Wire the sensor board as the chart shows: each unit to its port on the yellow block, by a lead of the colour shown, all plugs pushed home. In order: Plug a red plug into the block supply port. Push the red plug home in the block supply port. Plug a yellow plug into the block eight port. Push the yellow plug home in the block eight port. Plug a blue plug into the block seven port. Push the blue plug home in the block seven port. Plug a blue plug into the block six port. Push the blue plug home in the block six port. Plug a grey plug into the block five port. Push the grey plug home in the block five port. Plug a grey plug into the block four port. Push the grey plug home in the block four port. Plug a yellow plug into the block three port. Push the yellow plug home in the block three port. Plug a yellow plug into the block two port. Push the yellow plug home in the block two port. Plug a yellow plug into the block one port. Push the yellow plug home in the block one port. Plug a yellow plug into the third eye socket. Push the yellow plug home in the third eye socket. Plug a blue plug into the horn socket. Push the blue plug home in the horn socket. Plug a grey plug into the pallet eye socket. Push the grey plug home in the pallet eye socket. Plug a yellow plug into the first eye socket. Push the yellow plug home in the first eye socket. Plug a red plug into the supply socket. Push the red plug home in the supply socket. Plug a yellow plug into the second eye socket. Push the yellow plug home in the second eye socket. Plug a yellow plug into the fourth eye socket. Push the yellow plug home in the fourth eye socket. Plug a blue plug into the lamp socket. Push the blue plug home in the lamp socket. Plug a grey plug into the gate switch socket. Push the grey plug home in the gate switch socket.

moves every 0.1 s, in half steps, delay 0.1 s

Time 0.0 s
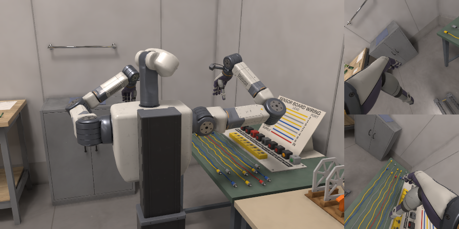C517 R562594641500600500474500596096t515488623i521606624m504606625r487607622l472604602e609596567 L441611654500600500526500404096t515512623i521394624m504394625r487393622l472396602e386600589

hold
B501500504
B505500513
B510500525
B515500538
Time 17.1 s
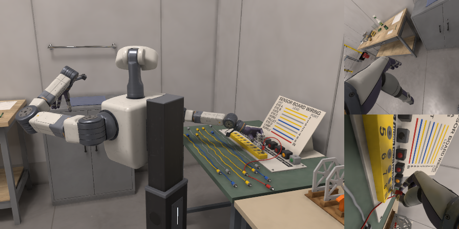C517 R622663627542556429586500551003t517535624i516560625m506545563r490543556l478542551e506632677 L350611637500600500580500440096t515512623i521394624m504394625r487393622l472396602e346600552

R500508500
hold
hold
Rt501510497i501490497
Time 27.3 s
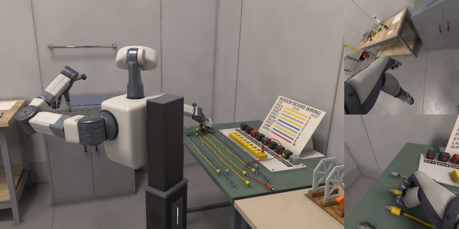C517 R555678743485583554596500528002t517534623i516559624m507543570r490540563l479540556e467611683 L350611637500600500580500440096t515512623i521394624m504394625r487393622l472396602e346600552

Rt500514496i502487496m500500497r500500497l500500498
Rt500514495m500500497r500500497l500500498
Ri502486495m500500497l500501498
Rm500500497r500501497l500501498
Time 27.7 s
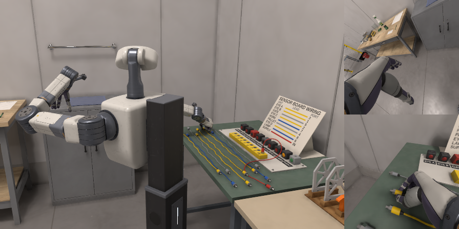C517 R555678743485583554596500528002t517534623i516559625m507544566r490540559l479540554e467611683 L349611637500600500580500440096t515512623i521394624m504394625r487393622l472396602e346600552

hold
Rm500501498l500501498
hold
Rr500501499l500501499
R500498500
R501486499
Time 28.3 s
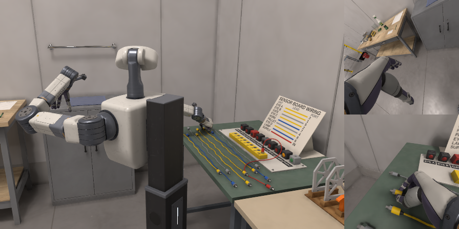C517 R555678743485583554596500528002t517534623i516559625m507545563r490541556l478542551e467611683 L350611637500600500580500440096t515512623i521394624m504394625r487393622l472396602e346600552

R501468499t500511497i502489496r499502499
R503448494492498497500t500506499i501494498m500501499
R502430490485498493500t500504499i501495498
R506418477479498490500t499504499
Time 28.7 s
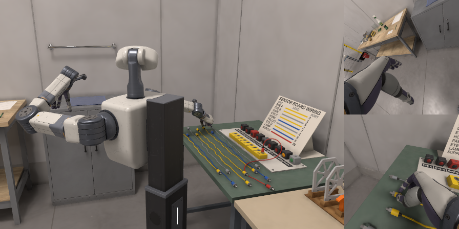C517 R555670742486585550596499529000t516539622i517554623m507545563r490543556l478542551e466606683 L350611638500600500580500440096t515512623i521394624m504394625r487393622l472396602e346600552

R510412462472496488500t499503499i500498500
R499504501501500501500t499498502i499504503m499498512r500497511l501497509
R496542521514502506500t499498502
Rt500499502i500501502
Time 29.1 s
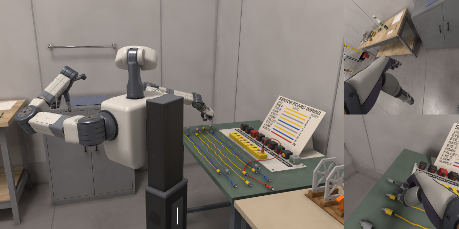C517 R555663740487588545596499529000t515539623i516556625m506543569r490540561l479540555e464597683 L349611637500600500580500440096t515512623i521394624m504394625r487393622l472396602e346600552

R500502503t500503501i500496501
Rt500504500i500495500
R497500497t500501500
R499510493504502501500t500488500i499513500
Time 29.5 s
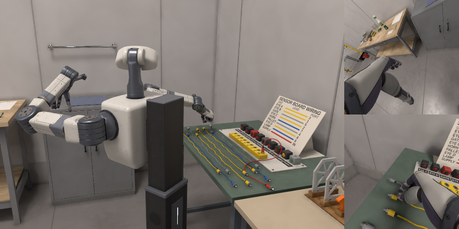C517 R556663740488588546596498529000t515541624i516554626m506543574r490540566l479539560e465599683 L349611637500600500580500440096t515512623i521394624m504394625r487393622l472396602e346600552

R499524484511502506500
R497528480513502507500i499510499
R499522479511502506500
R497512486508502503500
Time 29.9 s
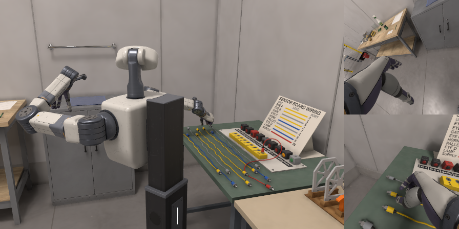C517 R555668738485584552596500528011t515529625i515565626m506544574r490540566l479539560e464603683 L350611638500600500580500440096t515512623i521394624m504394625r487393622l472396602e346600552

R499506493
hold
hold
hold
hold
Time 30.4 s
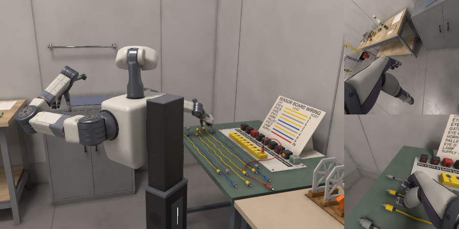C517 R555669736485583554596500527011t515528624i515565625m506544574r490540566l479539560e464606683 L350611637500600500580500440096t515512623i521394624m504394625r487393622l472396602e346600552

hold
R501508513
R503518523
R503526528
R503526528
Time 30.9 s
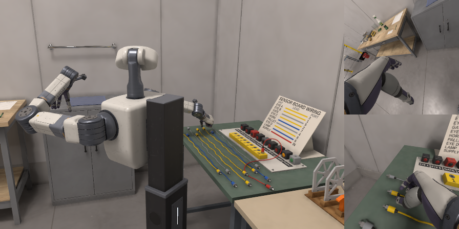C517 R555671739485583554596500527011t515528624i515565625m506544574r490540566l479539560e465606683 L350611637500600500580500440096t515512623i521394624m504394625r487393622l472396602e346600552

R501524521
R501524513
R500520506
R500514503
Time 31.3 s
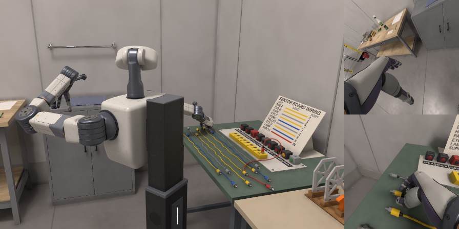C517 R555676743485583554596500527011t515528624i515565625m506544574r490540566l479539560e467609683 L350611637500600500580500440096t515512623i521394624m504394625r487393622l472396602e346600552

R500508500
R500504500
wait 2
Rt499506500i500496500
hold
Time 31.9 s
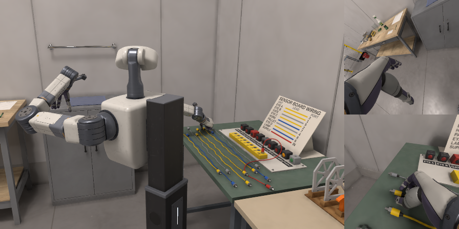C517 R556677743485583554596500527011t516528625i515565625m506544574r490540566l479539560e468610683 L349611637500600500580500440096t515512623i521394624m504394625r487393622l472396602e346600552

Rt499506500i500496500
Rt498506499i500496500
Rt498506499i500496500
Rt499504499i501497499
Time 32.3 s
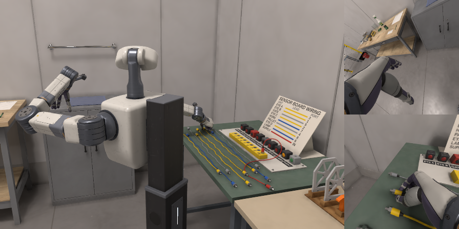C517 R556677743485583554596500527004t517533625i515561625m506544574r490540566l479539560e468610683 L349611637500600500580500440096t515512623i521394624m504394625r487393622l472396602e346600552

Rt500510497i502491497m500500498r500500498l500501498
Rt501517494i503484494m500500497r500500497l501500497
Rt500518493i502483493m500500497l501500497
Rt500518493m500500497r500500497l501501497
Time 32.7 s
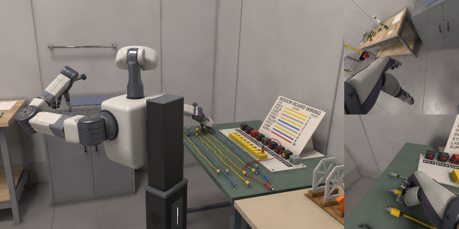C517 R556677743485583554596500527002t517535624i516560625m506544573r490540565l479539558e468610683 L349611637500600500580500440096t515512623i521394624m504394625r487393622l472396602e346600552

Ri503483494m500500497r500500497l501500498
Rm500500497l500500498
Rm500500497r500500497l500500498
hold
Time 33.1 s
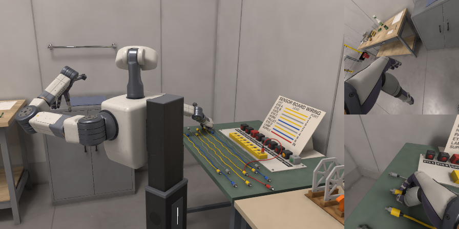C517 R556677743485583554596500527002t517536624i516560625m506544569r490540561l479539555e468610683 L350611637500600500580500440096t515512623i521394624m504394625r487393622l472396602e346600552

Rm500500497r500501497l500501498
hold
Rm500500497r500501498l500501498
R500494500
R500480500
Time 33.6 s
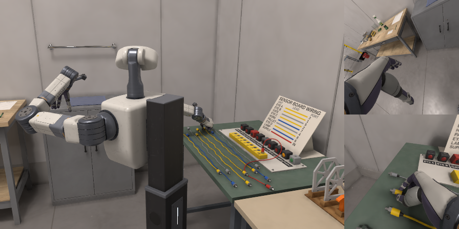C517 R556677743485583554596500527002t517536624i516560625m506544565r490541557l478541552e468611683 L350611637500600500580500440096t515512623i521394624m504394625r487393622l472396602e346600552

R501458496496500499500t501514495i502485494m500501498r500501499l500501499
R503438492490498496500t501509498i501490497
R506422483482498493500t501507498i501492497r500501499
R510412470475496488500r500502499
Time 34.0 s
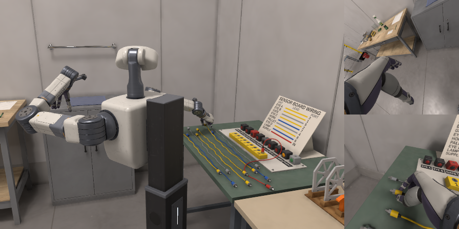C517 R556668742486586550596499528003t516535624i516560625m506545562r490542556l478542551e466604683 L350611638500600500580500440096t515512623i521394624m504394625r487393622l472396602e346600552

R515416452470496487500t501509497i501491497m500500501
R520428432468496487500t501511497i501490497
R526446415468496487500t502513496i502488496
R528468405468496487500t502514495i503486495e494488497
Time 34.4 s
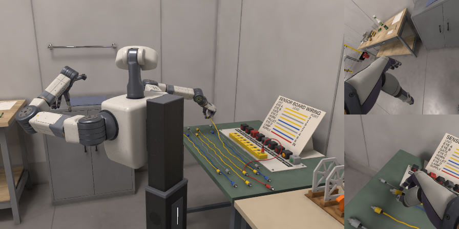C517 R560651729494595529595496531003t516535624i516560625m506545563r490543556l478542550e463593683 L350611637500600500580500440096t515512623i521394624m504394625r487393622l472396602e346600552

R528482403468496487500t502516495i503484495
R531488400466494486500t501514495i502486495m500500499
R531492400466494486500t501515495i501484494
R532492398466496486500t501513496i501486495
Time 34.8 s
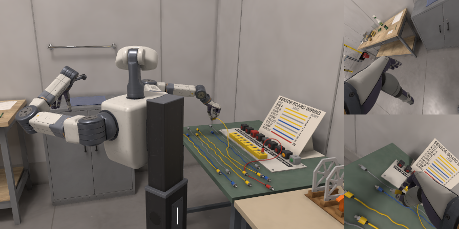C517 R566647707503600506593495535002t517536624i516560625m506545563r490543556l478542550e462592682 L350611637500600500580500440096t515512623i521394624m504394625r487393622l472396602e346600552

R531492400468496487500t501508498i501491498
R531494400468496487500t501507498i501492498
R531494397468496487500m500500501
R529494398469496486500
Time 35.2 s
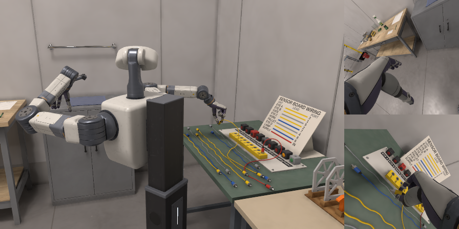C517 R574646682515597480591495540003t517535625i515560626m506545562r490543556l478542550e464599683 L350611637500600500580500440096t515512623i521394624m504394625r487393622l472396602e346600552

R531494400468496484500l501500501
R532494401466496486500
R539496403468496487500
R549498407468496487500
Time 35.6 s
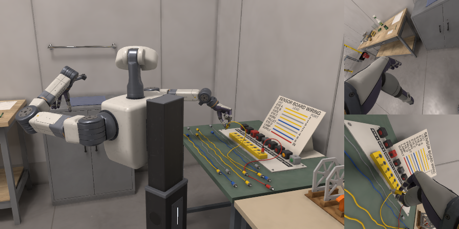C517 R580644662524589461590495544003t517535625i515560626m506545563r490543556l478542551e467604684 L349611637500600500580500440096t515512623i521394624m504394625r487393622l472396602e346600552

R559502414466496486500
R571504427468496487500t500509497i501491497
R585508441469496486500t501511497i502489496
R597514458469496486500t501513496i502488495
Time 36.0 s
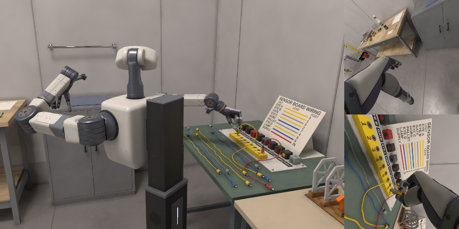C517 R597644643535572440588497548003t517535625i516560625m506545563r490543556l479542551e483614685 L349611637500600500580500440096t515512623i521394624m504394625r487393622l472396602e346600552

R595524471469496486500t501514495i502486495
R589536480470496487500t501516494i502485494
R571546486475496488500t502518494i503483494
R547550493483496491500
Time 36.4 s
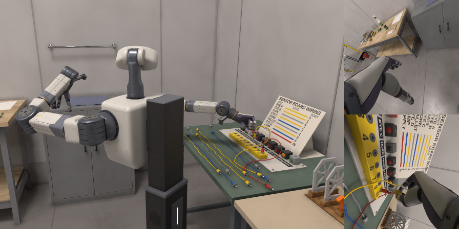C517 R614649637542556428587500550002t517535624i516560625m506545563r490543556l479542551e495618684 L350611637500600500580500440096t515512623i521394624m504394625r487393622l472396602e346600552

R524548499492496494500
R510538502497498497500t501517494
R503524503t501514495i502485494m500500499
R501510501t500508498i501490497l500500499
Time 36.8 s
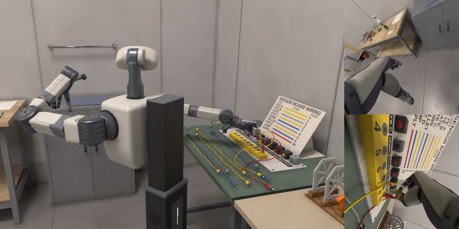C517 R619658636544550426586500552002t517536624i516560625m506545563r490543556l479542551e500622682 L350611637500600500580500440096t515512623i521394624m504394625r487393622l472396602e346600552

Rt500507498i501492498
hold
Rm500500501l500500501
hold
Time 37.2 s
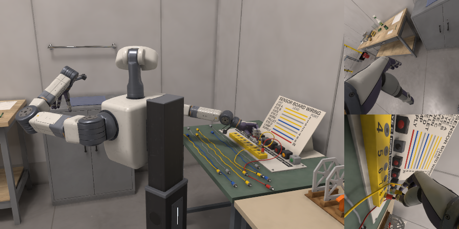C517 R620659637545550426586500552003t517535625i516560626m506545562r490543556l478542550e501623682 L350611637500600500580500440096t515512623i521394624m504394625r487393622l472396602e346600552

hold
hold
R500506500
R500514503
R500518503
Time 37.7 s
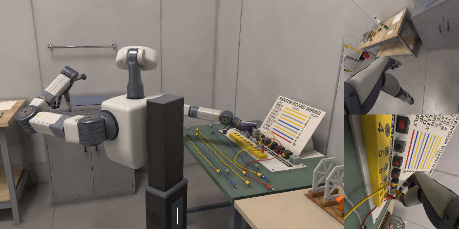C517 R620660637545550426586500552003t517535625i516560626m507545563r490543556l478542551e501623682 L350611637500600500580500440096t515512623i521394624m504394625r487393622l472396602e346600552

R500518500
R500516500
R500512500
R500508500
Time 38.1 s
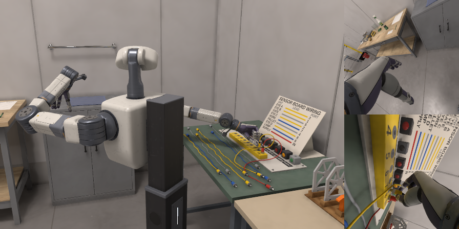C517 R620663637545550426586500552003t517535625i516560626m507545563r490543556l478542551e501624682 L350611637500600500580500440096t515512623i521394624m504394625r487393622l472396602e346600552

R500506500
hold
hold
Rt502510497i502490496
